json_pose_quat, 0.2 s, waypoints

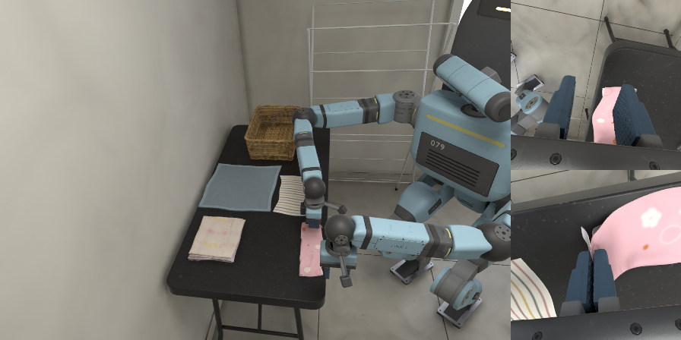R 633 -195 796, 0 0 -100, 70 71 0, 3. L 788 69 911, 0 0 -100, 71 -71 0, 40. Camera 1287 515 1783, -41 -69 -60, -82 57 -9
{"right": {"position": [0.633, -0.195, 0.796], "rotation": [0.002, -0.379, -0.926, 0.001], "gripper": 0.003}, "left": {"position": [0.788, 0.069, 0.911], "rotation": [0.000, -0.923, -0.384, 0.000], "gripper": 0.040}}

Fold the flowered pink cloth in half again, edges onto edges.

{"right": {"position": [0.651, -0.178, 0.815], "rotation": [0.001, -0.373, -0.928, 0.001], "gripper": 0.000}, "left": {"position": [0.788, 0.069, 0.912]}}
